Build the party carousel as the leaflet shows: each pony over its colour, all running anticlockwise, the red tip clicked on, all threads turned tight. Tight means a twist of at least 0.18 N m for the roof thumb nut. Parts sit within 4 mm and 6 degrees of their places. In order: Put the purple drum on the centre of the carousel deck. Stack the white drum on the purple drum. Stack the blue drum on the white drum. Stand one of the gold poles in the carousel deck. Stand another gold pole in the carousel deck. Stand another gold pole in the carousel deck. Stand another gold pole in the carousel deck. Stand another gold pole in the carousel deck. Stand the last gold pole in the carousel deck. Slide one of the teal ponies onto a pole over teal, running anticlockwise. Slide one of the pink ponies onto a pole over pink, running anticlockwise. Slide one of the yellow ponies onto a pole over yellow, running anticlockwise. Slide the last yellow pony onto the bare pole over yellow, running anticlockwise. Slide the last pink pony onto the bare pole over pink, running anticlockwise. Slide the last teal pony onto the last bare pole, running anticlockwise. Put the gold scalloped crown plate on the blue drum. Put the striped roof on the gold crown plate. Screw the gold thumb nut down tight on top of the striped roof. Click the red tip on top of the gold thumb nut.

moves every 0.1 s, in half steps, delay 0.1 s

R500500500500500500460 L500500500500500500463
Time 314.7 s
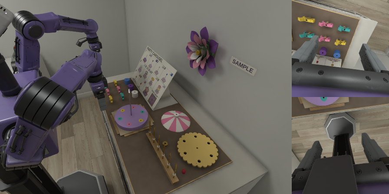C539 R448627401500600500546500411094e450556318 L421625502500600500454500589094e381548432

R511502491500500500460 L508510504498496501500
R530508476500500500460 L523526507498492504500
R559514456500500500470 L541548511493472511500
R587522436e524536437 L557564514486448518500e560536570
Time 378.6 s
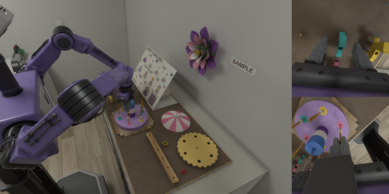C539 R477649411500600500472500404005e462567333 L459678478500600500408500461057e404567448

R500528500
R500528500
R500524500
R500514500
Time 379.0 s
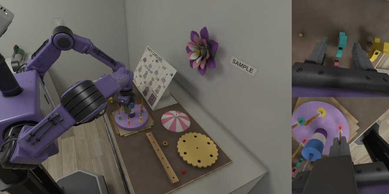C539 R478654411500600500472500404005e463569335 L459678478500600500408500461057e404567448

hold
hold
hold
R500500500500500500519 L500500500500500500460
L500500500500500500460
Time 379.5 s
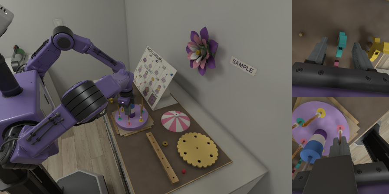C539 R478656411500600500472500404005e463569335 L459678478500600500408500461057e404567448

L500500500500500500460
L500500500500500500480
hold
hold
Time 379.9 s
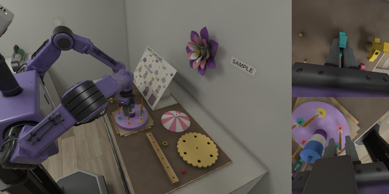C539 R478656411500600500472500404024e463569335 L459678478500600500408500461011e404567448

R500488500 L499488498
R500464500e495492491 L499466498
R502442499e490486485 L500440497500504500500
R503430495e488482481 L504418492500512500500
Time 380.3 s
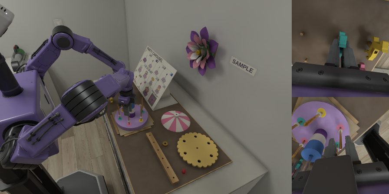C539 R478653411500600500472500404024e462568334 L459676478500600500408500461011e403566448

R519436482504500499500 L512406483500532500500
R546450461510500497500 L523402474500562500500
R577470439522502493500e510514403 L531408468498586501500
R600492423537502489500e516540362 L532418467501598502500
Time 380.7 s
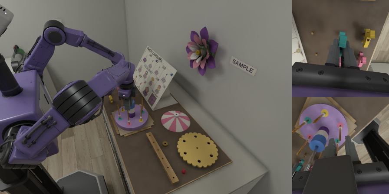C539 R481642408501600503472503404024e461566328 L461660475501600500402501479011e397559446

R612512416552504485500e515570338 L531428465501600502500
R615530417559504481500e505594333 L531432462500600500500
R612540419562504479500e493616340 L531436462500600500500
R609548422562504479500 L533438464500600500500
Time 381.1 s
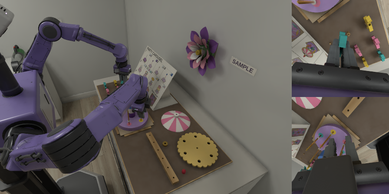C539 R501643394509595531472532410024e464576301 L467646469500600501409500540011e393557450

R607554426562504479500 L536440464500600500500
R607558426562504479500 L537440460498600501500
R599558429559504479500 L538444457500600500500
R588550433554504481500 L539446456500600500500
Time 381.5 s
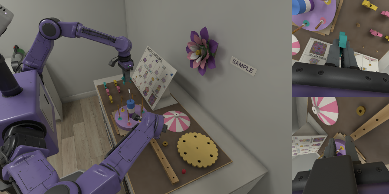C539 R520652381521574564477567430024e460599279 L474635462500600500451500587011e393558453

R577542439545504482500 L542452454500600500500
R572538446542504485500 L546458451500602500500
R570538447539504485500 L548472447500602500500
R570536447540504483500 L551488445500600500500
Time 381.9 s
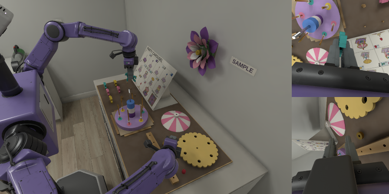C539 R535660370528549583483587454024e456611273 L481625453500600500513500599011e398562454

R574536442538504483500 L551512442500600500500
R580536434534504486500 L548534447500600500500
R576534438527504489500 L544560452499594498500
R562526449517502492500 L537584460499580498500
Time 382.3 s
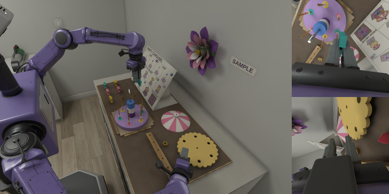C539 R548667359533526591491597476024e460618277 L490626443500600500569500572011e407571452

R539516469 L528590471499556498500
R519506485 L514578482500530500500
L503552495
L499526498
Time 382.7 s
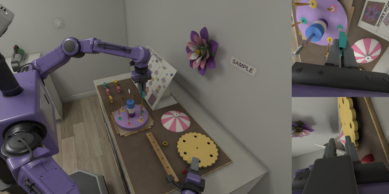C539 R557671351535518592494598483024e465623284 L496641437500600499592501540011e413580450

hold
hold
hold
hold
L500502500
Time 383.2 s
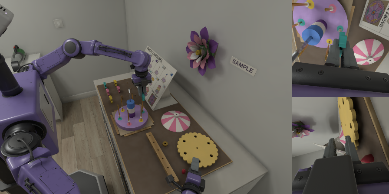C539 R557671351535518592494598483024e465623284 L496644437500600500592500539011e413581450

hold
L500506500
L500508500
L500510500
L500510500
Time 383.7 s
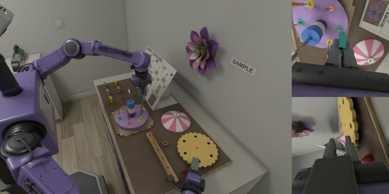C539 R557671351535518592494598483024e465623284 L496645437500600500592500539011e414581450

L500510500
L499510498
L497510500
L498508501
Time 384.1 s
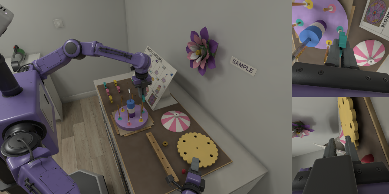C539 R557671351535518592494598483024e465623284 L496647437500600500592500539011e414582450

Le499504508
L500502500
hold
hold
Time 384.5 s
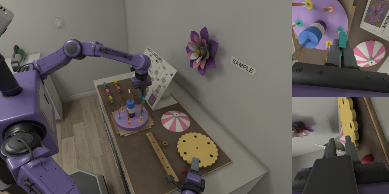C539 R557671351535518592494598483024e465623284 L496648437500600500592500539011e414582451

R500500500
L500502500
L500518500
L500538500
L500558497
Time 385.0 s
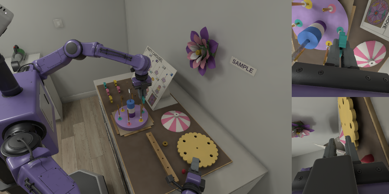C539 R557671351535518592494598483024e465623284 L496650437500600500592500539011e414583451

L500572497
L500572497
L500564497
L500548497
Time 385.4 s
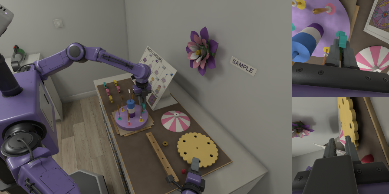C539 R557671352535518592494598483024e465623284 L496662437499600500592501539011e416587451

L499532498
L500516500
hold
hold
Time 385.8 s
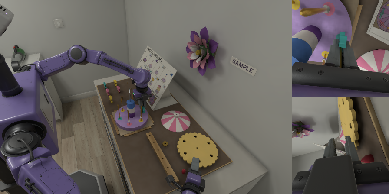C539 R557671351535518592494598483024e465623284 L496668436500600500592501539011e417590451

hold
R500500500500500500540 L498500501500500500519
R500500500500500500540
R500500500500500500540
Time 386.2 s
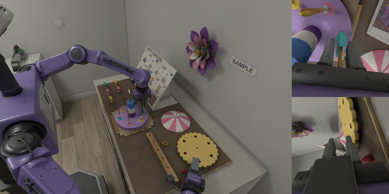C539 R557671351535518592494598483042e465623284 L496668436500600500592500539030e417590451

R498500501500500500537
hold
hold
L500488500
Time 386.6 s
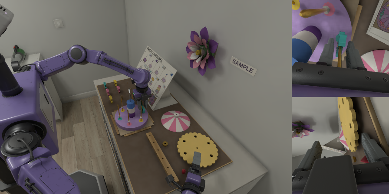C539 R557671352535518592494598483094e465623284 L496668436500600500592500539030e417590451

L500466500
R500498500 L500436500
L500410500
L495404507
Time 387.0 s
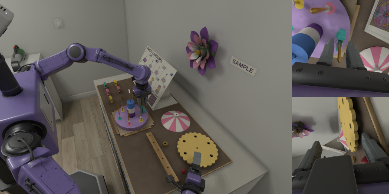C539 R557671352535518592494598483094e465623284 L496661436500600500592500539030e416587451

L485412517
L469430542
L447444572500500500500e446444563
L428460600
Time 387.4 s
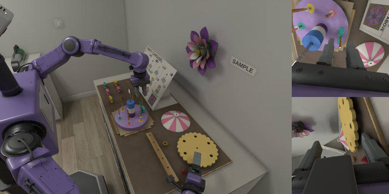C539 R557671351535518592494598483094e465623284 L493645441500600500592500539030e412579453

L415478615
L409498620
L407514622
L411530619
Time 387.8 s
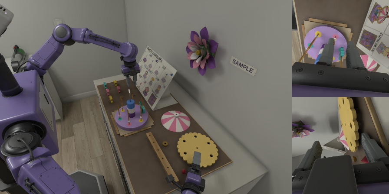C539 R557671352535518592494598483094e465623284 L478642461501600500592499539030e398570468

L412544618e424504578
L415556615e429516574
L416566613e432524569
L423576602501498502500e442530559
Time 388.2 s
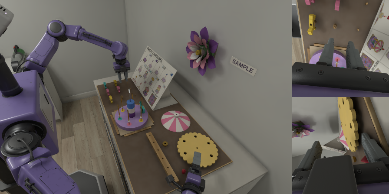C539 R557671352535518592494598483094e465623284 L462650482501600500592500539030e383569482

L433586589
L450594565
L471594538
L487588516
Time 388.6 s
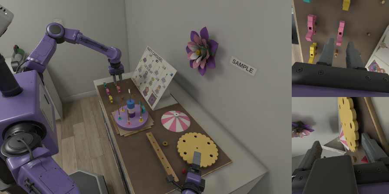C539 R557671352535518592494598483094e465623284 L451665497500600500592500540030e375575492

L498572504
L500550500
hold
hold
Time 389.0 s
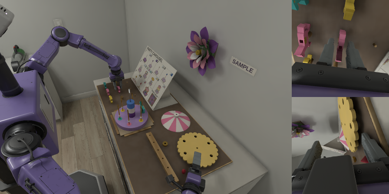C539 R557671352535518592494598483094e465623284 L450678498500600500592500540030e378580494

hold
hold
L500500500
L500500500500500500470
hold
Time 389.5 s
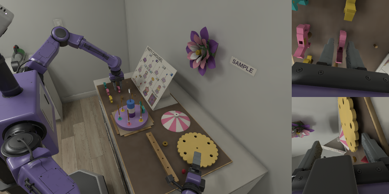C539 R557671352535518592494598483094e465623284 L450678498500600500592500540030e378580494

hold
hold
L500488500
L501466502
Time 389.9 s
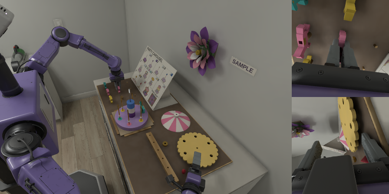C539 R557671352535518592494598483094e465623284 L450678498500600500592500540011e378580494

L505440496500504500500e483482498
L509418488500512500500
L519406472500532500500
L530404454500562500500
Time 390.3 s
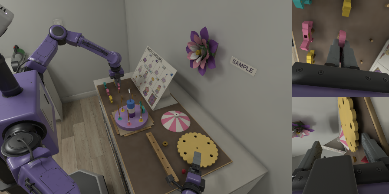C539 R557671352535518592494598483094e465623284 L451669498500600500593500537011e375577493

L539410439500586500500
L541418432500598500500
L541428429500600500500
L543432425500602500500e532504485
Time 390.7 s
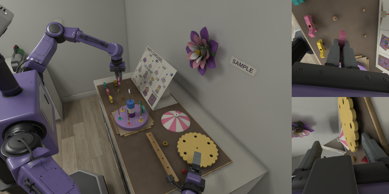C539 R557671352535518592494598483094e465623284 L457652488500600500600500491011e376574491

L545438424500602500500e538506483
L546442420500602500500e544506478
L548448419500602500500e550506473
L550454415500602500500e555512469
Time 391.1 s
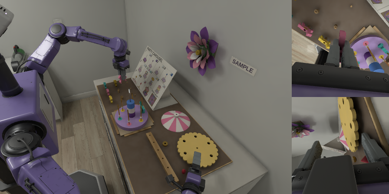C539 R557671352535518592494598483094e465623284 L465640474500600500574500433011e383574487

L550466412500600500500
L552482408500598500500
L549506413499586498500
L543532425499564498500
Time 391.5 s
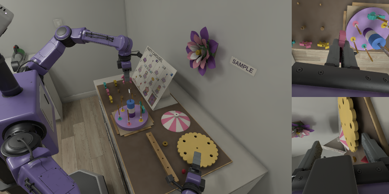C539 R557671352535518592494598483094e465623284 L474634458500600500519500402011e394577481

L530550448499538498500
L517556474499518498500
L507546492
L500526500
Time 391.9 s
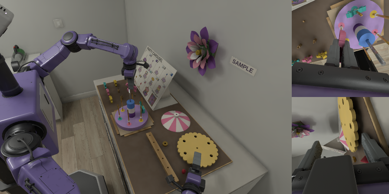C539 R557671351535518592494598483094e465623284 L481641448500600500489500401011e402582476

L498510501
hold
hold
hold
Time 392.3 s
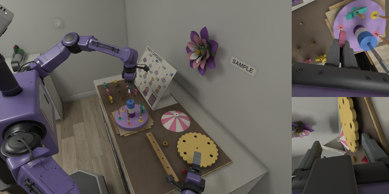C539 R557671352535518592494598483094e465623284 L481644447501600500488500401011e402583477

L498506501
L498512501501500502500
L500518500
L500516500
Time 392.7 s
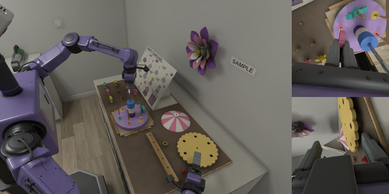C539 R557671352535518592494598483094e465623284 L481645448500600500488500401011e402584477

L500512500
hold
hold
hold
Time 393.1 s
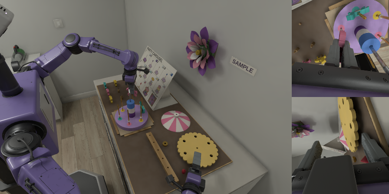C539 R557671352535518592494598483094e465623284 L481648448500600500488500401011e403584477

L502518499
L502538499
L503562498e511532507
L504572499
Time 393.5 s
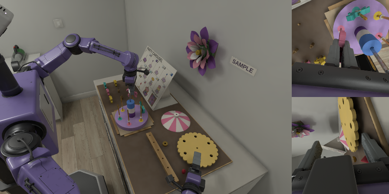C539 R557671352535518592494598483094e465623284 L481651447500600500488500401011e403586477

L504574499
L502566499
L500550497
L499532498
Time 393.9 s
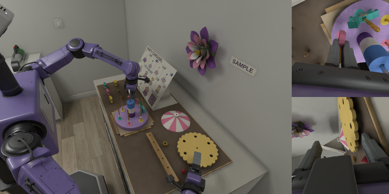C539 R557671352535518592494598483094e465623284 L482664447499600500488500401011e405592477

L500516500
hold
hold
hold
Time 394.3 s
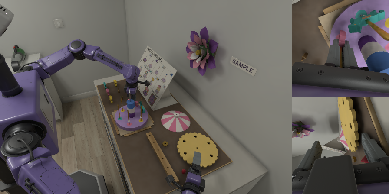C539 R557671352535518592494598483094e465623284 L482668447500600500488500401011e406594478

L500500500500500500519
hold
hold
hold
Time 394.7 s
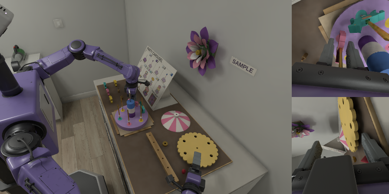C539 R557671352535518592494598483094e465623284 L482668447500600500488500401030e406594478

L500496500
L500474500
L500448500
L498416501
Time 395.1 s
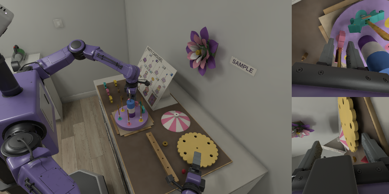C539 R557671352535518592494598483094e465623284 L482667447500600500488500401030e406593477

L494398502e483460498
L480396510500508500500
L459410522500520500500
L427438543500544500500
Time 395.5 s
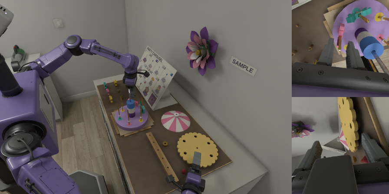C539 R557671351535518592494598483094e465623284 L481650447500600500487500401030e403586478

L396468559500566500500
L378508571498584501500e394528599
L373540572500590503500e390554597
L387566564500586503500
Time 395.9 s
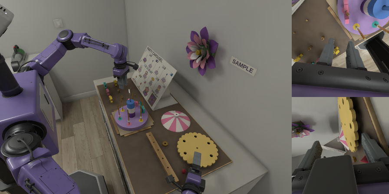C539 R557671351535518592494598483094e465623284 L465643456501600500453501412030e387584491

L406576552501578502500e416582564
L430572535500562503500e442606549
L450562524500546503500e462630535
Re500498500 L465554520501532502500e475632520
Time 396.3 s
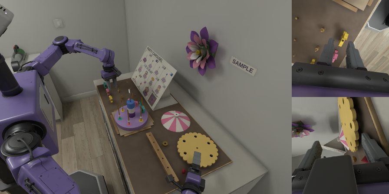C539 R557671352535518592494598483094e465623284 L447655466501600500417500445030e371599504

L474556518501522502500e476626509
L483568514501514502500e480620498
L489582506e484620487
L494582502e490606480
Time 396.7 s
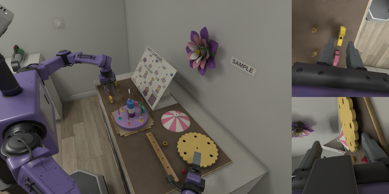C539 R557671352535518592494598483094e465623284 L442665469500600500409500459030e367622506

L497570500e491584479
L498542501502500499500e495552484
hold
hold
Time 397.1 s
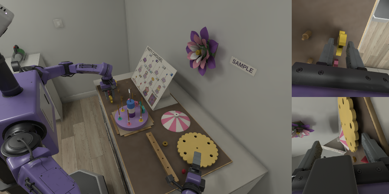C539 R557671352535518592494598483094e465623284 L441678470500600500408500460030e365638503

hold
hold
L500500500500500500470
hold
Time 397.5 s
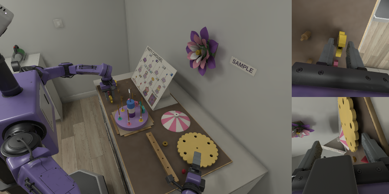C539 R557671352535518592494598483094e465623284 L441678470500600500408500460030e365639502

hold
hold
L500488500
L500468500
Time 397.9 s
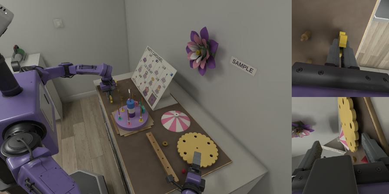C539 R557671352535518592494598483094e465623284 L441678470500600500408500460011e365639502

L506444501
L513426500500496500500
L533414497498480501500e547450501
L559404491498458501500e574440490
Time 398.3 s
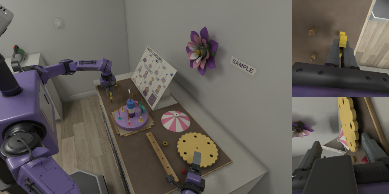C539 R557671352535518592494598483094e465623284 L442668470500600500409500459011e367634503

L583404483500436500500
L595408476502418499500
L599418468502408499500
L599424460500404497500e587422449
